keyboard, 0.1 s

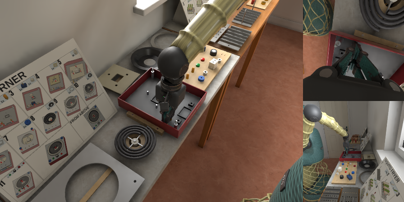R 64 615 494, 0 100 0, -83 0 56, 0. Camera 664, 1 74 67, 100 -1 0

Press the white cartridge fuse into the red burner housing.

> f2
